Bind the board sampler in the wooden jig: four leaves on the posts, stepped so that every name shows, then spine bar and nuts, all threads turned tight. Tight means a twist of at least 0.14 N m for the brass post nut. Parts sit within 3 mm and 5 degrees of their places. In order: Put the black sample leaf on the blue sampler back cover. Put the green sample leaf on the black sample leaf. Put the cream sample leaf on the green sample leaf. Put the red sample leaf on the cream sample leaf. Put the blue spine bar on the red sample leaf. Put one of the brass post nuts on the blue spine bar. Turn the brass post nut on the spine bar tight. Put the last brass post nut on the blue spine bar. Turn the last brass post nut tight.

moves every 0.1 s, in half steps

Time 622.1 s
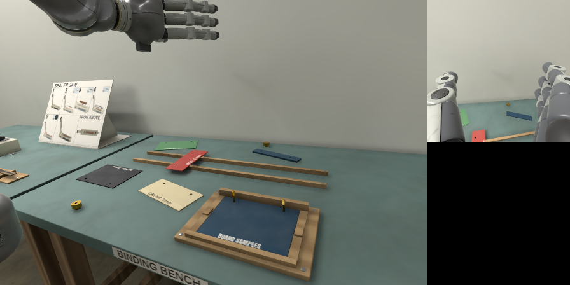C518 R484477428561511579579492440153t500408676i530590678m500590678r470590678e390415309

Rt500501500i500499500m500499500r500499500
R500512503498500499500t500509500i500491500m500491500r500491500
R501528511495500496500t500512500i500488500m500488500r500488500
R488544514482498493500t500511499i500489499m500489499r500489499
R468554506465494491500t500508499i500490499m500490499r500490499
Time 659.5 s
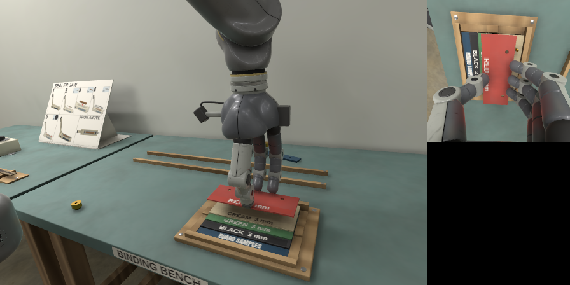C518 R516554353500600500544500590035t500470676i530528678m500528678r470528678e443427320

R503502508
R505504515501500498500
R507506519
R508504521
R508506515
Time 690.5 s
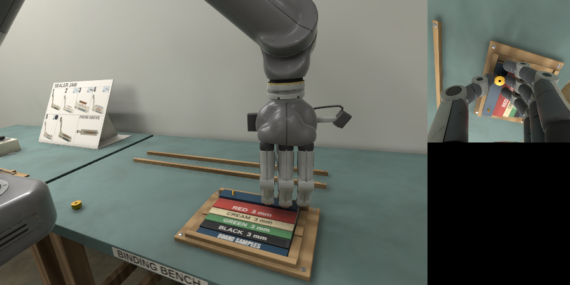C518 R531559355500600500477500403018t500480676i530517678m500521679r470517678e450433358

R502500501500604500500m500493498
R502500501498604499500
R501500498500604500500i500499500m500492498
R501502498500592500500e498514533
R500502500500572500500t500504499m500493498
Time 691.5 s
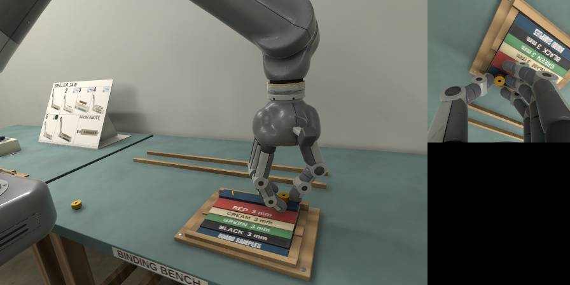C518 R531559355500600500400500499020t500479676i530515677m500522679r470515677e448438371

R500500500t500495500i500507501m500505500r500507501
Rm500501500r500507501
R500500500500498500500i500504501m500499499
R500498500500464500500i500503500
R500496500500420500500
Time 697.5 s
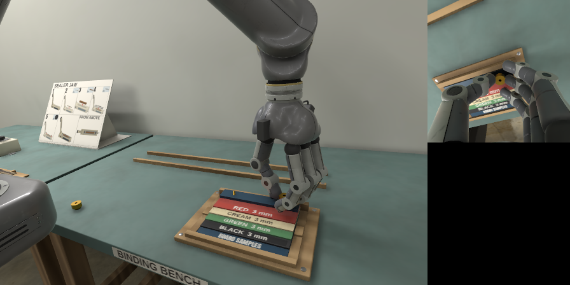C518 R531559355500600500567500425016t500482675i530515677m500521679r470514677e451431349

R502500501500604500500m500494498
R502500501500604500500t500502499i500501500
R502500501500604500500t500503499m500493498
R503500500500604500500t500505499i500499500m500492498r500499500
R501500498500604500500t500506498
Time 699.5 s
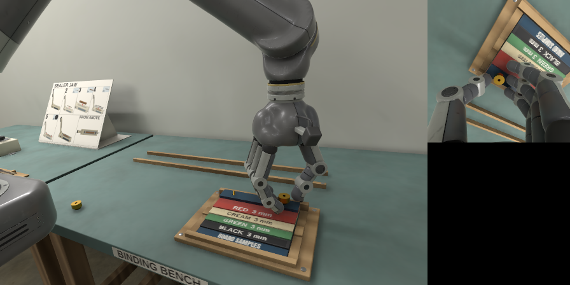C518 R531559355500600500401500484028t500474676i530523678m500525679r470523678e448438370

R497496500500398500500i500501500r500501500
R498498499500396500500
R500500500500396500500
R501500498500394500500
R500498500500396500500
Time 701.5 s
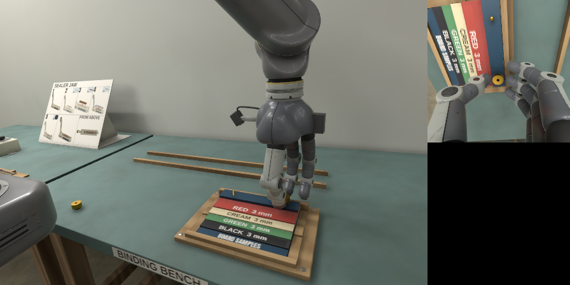C518 R531558355500600500548500588028t500474676i530524678m500524678r470524678e454430335

R500500500500398500500
R500500500500396500500
R500500500499396502500e509504468
R500500500499396502500
R500502500500396500500
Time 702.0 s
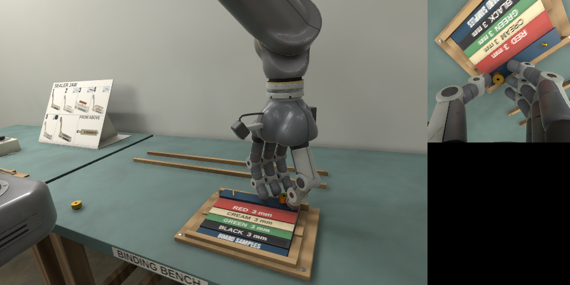C518 R531558355500600500461500592028t500474676i530524678m500524678r470524678e456431328

R499502502502400501500t500504500i500496500m500496500r500496500
R498502499500418500500t500505500m500495500r500495500
R501502498500438500500t500505500i500495500r500495500
R500500500500462500500t500502500i500499500m500499500r500499500
R503500500500484500500t500503499i500499500m500499500r500499500
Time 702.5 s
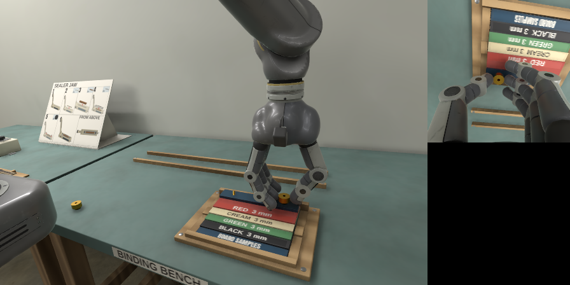C518 R531559355500600500407500536020t500477676i530520678m500521678r470520678e457432323

R500500500500494500500t500506498i500498499m500497499r500498499
R500500500t500509496i500497498m500495498r500496498
Rt500508497i500497499
Rt500508497i500497499m500493498r500497499
R500500500500508500500t500507498
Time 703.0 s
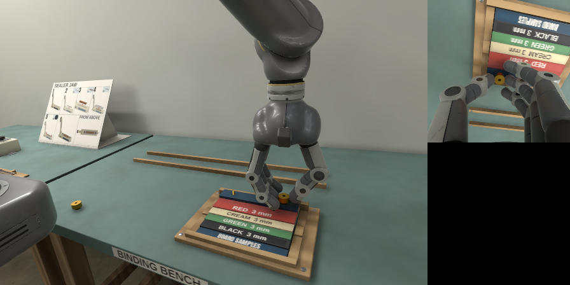C518 R531559355500600500406500533018t500480675i530517676m500521678r470516676e458432323

R500500500500546500500
R498498499500584500500t500506498i500499500
R497498497500602500500
R500498497500606500500t500506498m500493498r500499500
R500500497500604500500i500499500m500492498
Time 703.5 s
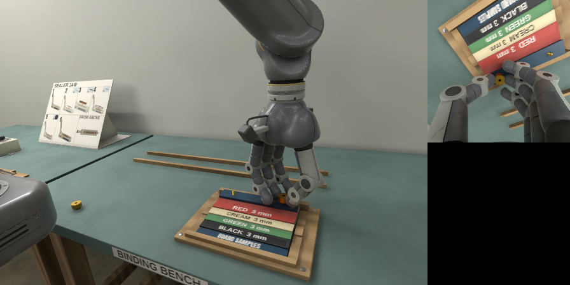C518 R531559354499600500454500589016t500481675i530515676m500521678r470515676e456431328

R498500499498604499500
R497500500498604499500
R497500500500604500500m500491497
R497498500500604500500
R497500503500604500500
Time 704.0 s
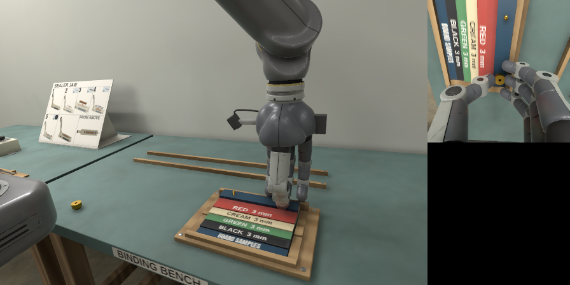C518 R531559354500600500550500586016t500482675i530514676m500521678r470514676e454430336

R497500503500604500500
R499500502500604500500e494498519
R499500502500604500500
R499500502500604500500
R499500504500604500500
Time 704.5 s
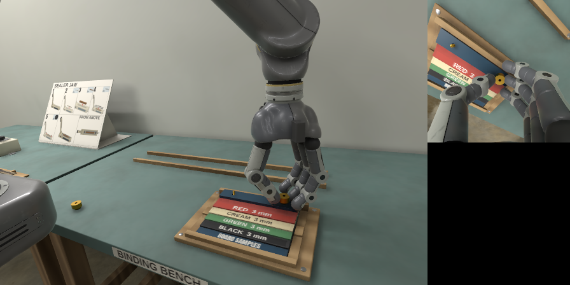C518 R530559355500600500600500503016t500481675i530514676m500521678r470514676e453430342

R500498503500604500500
R500498503500604500500
R502500501500604500500
R502500501500604500500
R502500501500604500500
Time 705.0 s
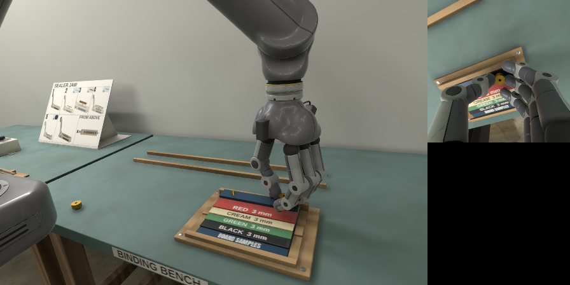C518 R531559355500600500555500417016t500481675i530514676m500521678r470514676e451431350

R502500501500604500500
R503500500500604500500e498506527
R503500500499604502500
R503500500499604502500
R502500501498604499500
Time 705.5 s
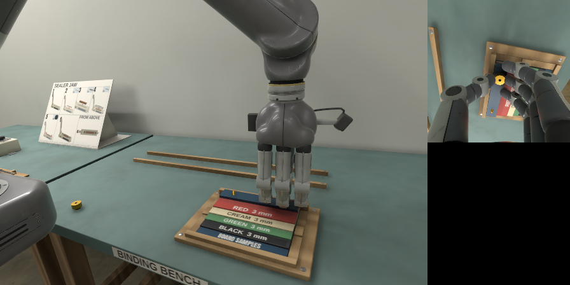C518 R531559355499600500459500409016t500481675i530514676m500521678r470514676e450434359

R501498498498604499500
R501500498500604500500e495514533
R501500498500600500500
R500498497500584500500
R500500500500562500500t500504499m500493497
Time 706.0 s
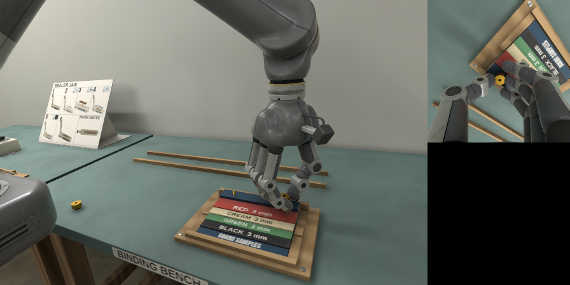C518 R532559355500600500402500481016t500481675i530514676m500521678r470514676e449438369

R498500499500538500500t500501500m500497499
R498498499500516500500t500499500i500501500m500501500r500501500
R497500500500506500500t500498500i500503500m500502500r500502500
Rt500497499i500504500m500504500r500504500
Rt500497499i500504500m500504500r500505500
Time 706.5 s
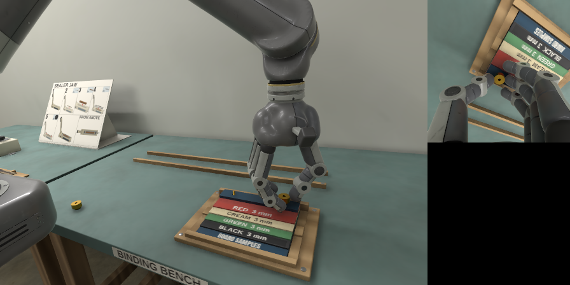C518 R531559355500600500400500500021t500479675i530517676m500523678r470516676e448439372

Rt500497500i500503500m500502500
R500500500500492500500i500503500r500503500
R498498499500454500500t500497501i500504501r500503501
R498496499500414500500r500504502
R498496499500398500500i500503502
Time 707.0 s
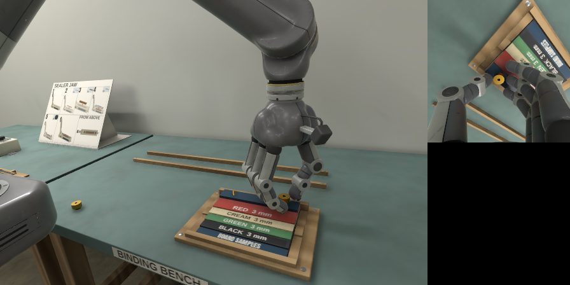C518 R531559355500600500406500465027t500475675i530522677m500525678r470522677e449437367

R500498500500396500500i500502501
R500498500500396500500i500502501
R500498500500396500500t500499500r500501500e506486457
R500500500500396500500
R500500500500396500500
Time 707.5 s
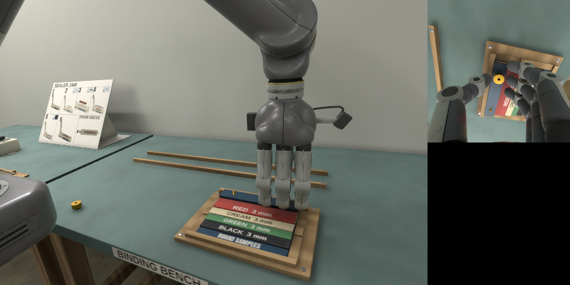C518 R531559355500600500480500402028t500474675i530524678m500525678r470524678e450433356

R500500500500396500500
R500500500500398500500
R500498500502398501500
R500498500502396501500
R500500500500396500500
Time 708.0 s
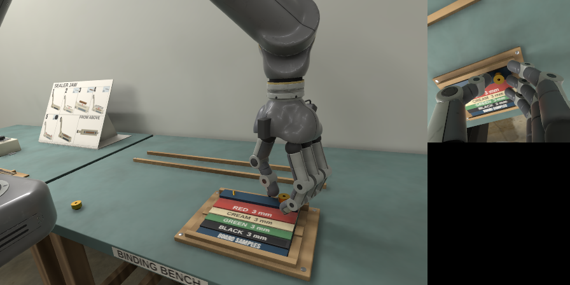C518 R531558355500600500572500431028t500474676i530524678m500525678r470524678e452431348

R500500500500396500500
R500500500500396500500
R500500500502396501500
R499500502502396501500
R500500500500396500500
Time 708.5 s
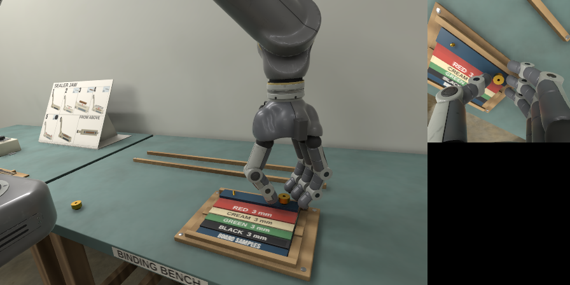C518 R531559355500600500597500525028t500474676i530524678m500525678r470524678e453430341

R500500500500396500500e506498468
R500500500500398500500
R501500498500396500500
R499500502500396500500
R499498502500396500500
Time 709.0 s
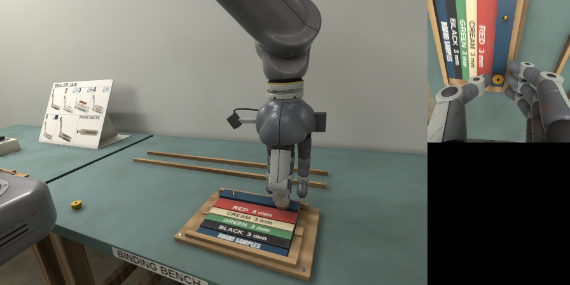C518 R531559355500600500539500592028t500474676i530524678m500525678r470524678e455430334

R498500499500396500500
R498500499500396500500
R500500500500396500500
R500502500500398500500
R500502500500400500500t500503500i500495500m500495500r500496500
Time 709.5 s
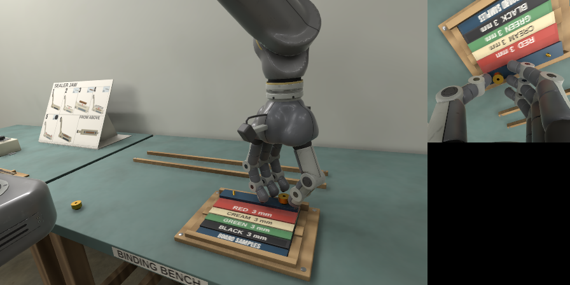C518 R531559355500600500435500576028t500474676i530524678m500525678r470524678e456431327

R500502500500416500500t500504500r500495500
R500502500500438500500i500495500m500495500r500495500
R501500498500464500500t500504500i500496500m500496500r500496500
R501500498500484500500t500501500i500499500m500499500r500500499
R501500498500494500500t500503499i500498499m500497499r500499499
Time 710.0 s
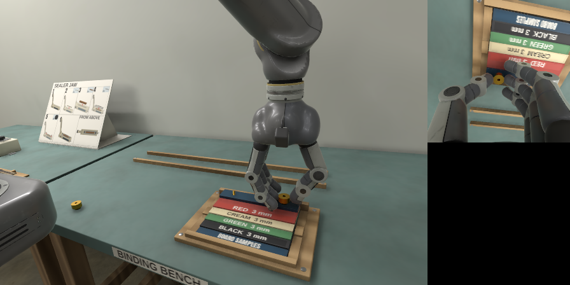C518 R531559355500600500406500534020t500477676i530518678m500520679r470519678e457432323

Rt500507498i500497499m500495498r500498499
Rt500508497i500497498r500497499
Rt500508497i500496499m500493498r500496499
R500500500500508500500
R500500500500544500500m500492498
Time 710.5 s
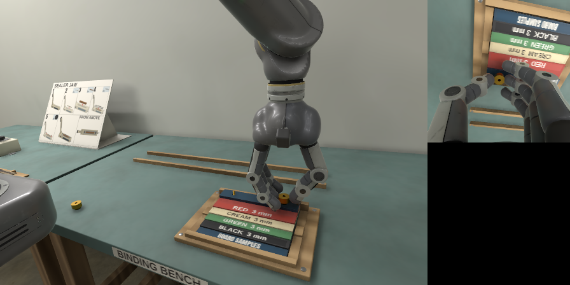C518 R531559355500600500406500534018t500480675i530514677m500521678r470516676e457432323

R500500500500584500500e497498516
R498498499500602500500m500491497r500499500
R498498496500604500500i500499500
R498500499500604500500r500499500
R497500500500604500500
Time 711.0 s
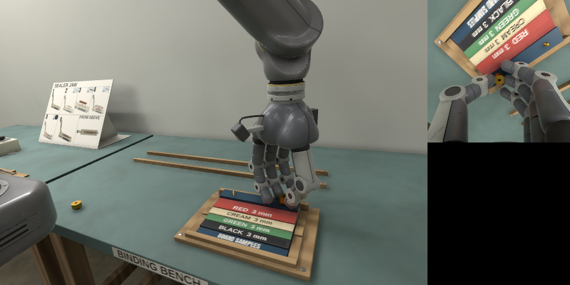C518 R531559354500600500472500596016t500480675i530513677m500520678r470514676e456431329

R497498500500606500500
R497498500499604502500
R497500500499604502500
R497500500500604500500
R496498502500604500500
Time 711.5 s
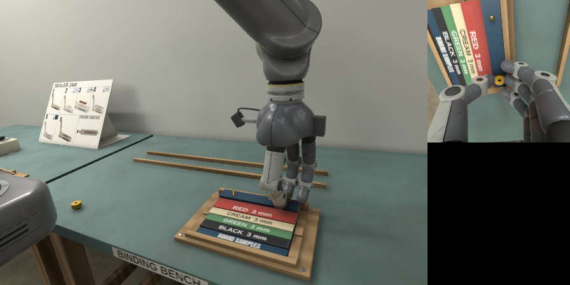C518 R531559354500600500559500581016t500481674i530512677m500520678r470514676e454430337

R497500503500604500500t500506499m500491497
R499500502500604500500t500505499
R499498502500604500500e494500519
R500500503500604500500i500499500m500490497r500499500
R500500503500604500500t500505498
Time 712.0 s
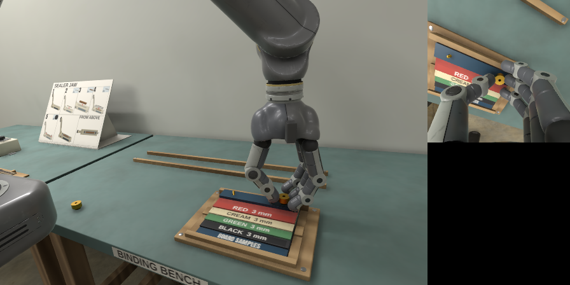C518 R530559355500600500598500482016t500481675i530512677m500520679r470514676e452430343

R500500503498604499500
R500500503498604499500
R500500503500604500500t500505499
R502500501500604500500t500504499i500501500
R503500500500604500500
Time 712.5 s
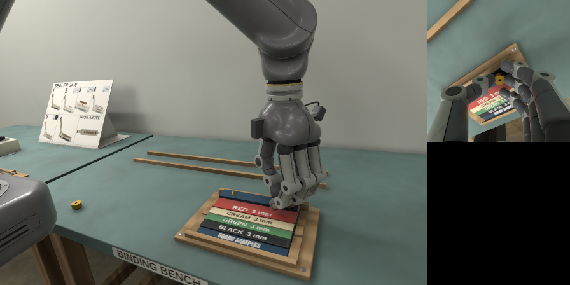C518 R531559355500600500537500407016t500481675i530512677m500520679r470513676e451432352

R503500500500604500500t500503499m500492497r500501500
R503500500500604500500m500492498r500501501e498508527
R503500500500604500500t500502500
R501500498500604500500m500491497
R501500498499604502500i500501500m500492497
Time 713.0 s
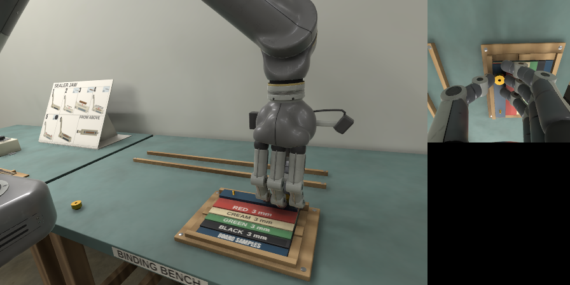C518 R531559355500600501441501419017t500480676i530512677m500520679r470514677e450434361

R501500498499604502500t500502499m500493497r500501500
R503500500498600499500t500501499i500502501m500494498
R501500498498582499500r500502501
R501500498500562500500m500496499
R500500500500538500500t500501500i500499500m500498500r500499500e499504510
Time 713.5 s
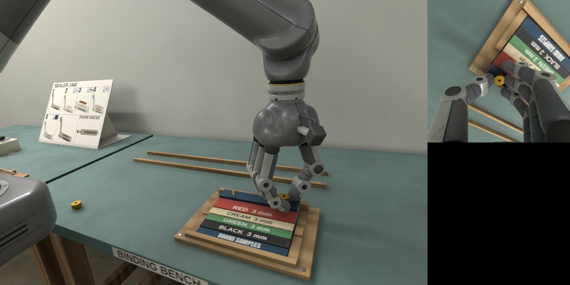C518 R531559355500600500400500491018t500480675i530514677m500521679r470515678e449439371

R497500500500516500500t500499500i500500499m500501500r500500499
R497500500500506500500t500498500i500502499m500502499r500501499
Rt500497500i500504500m500503500r500504500
Rt500496500i500505500m500505500r500505500
Rt500495500i500507501m500503500r500507501
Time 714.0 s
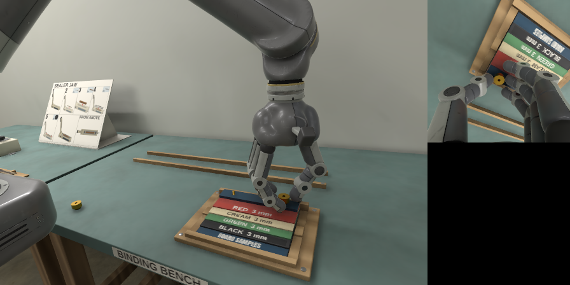C518 R531559355500600500400500500024t500477676i530517677m500524679r470518677e448438371

Rt500497500i500506501m500501499
R500500500500482500500t500498500i500505501r500504501
R500498500500442500500
R498496499500410500500
R498496499500400500500i500501500r500501500
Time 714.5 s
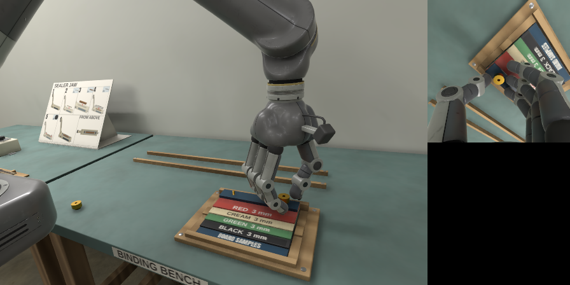C518 R531559355500600500408500460028t500474676i530523678m500525678r470523678e449436367

R498498499500398500500
R500500500500398500500
R500500500500398500500
R500498500500398500500
R500498500500398500500
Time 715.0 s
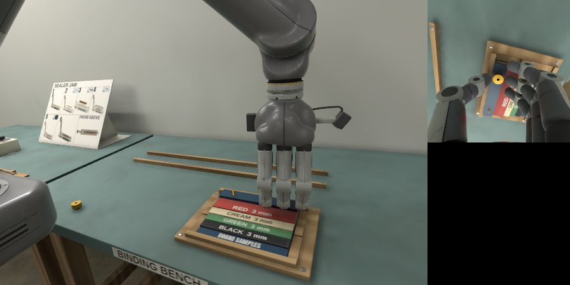C518 R531559355500600500483500401028t500474676i530524678m500525678r470524678e450433357

R500500500502398501500
R500500500502398501500
R501500498500398500500e506494463
R500498500500398500500
R500498500500398500500
